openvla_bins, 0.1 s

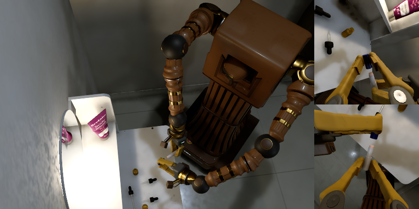R 85 211 1403, 1 74 67, -52 -57 64, 14. L 21 261 1379, -74 -29 60, -21 -75 -62, 15. Camera 1475, 2 -43 -90

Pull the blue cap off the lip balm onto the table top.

122 126 131 132 130 133 0 130 132 129 116 134 129 0
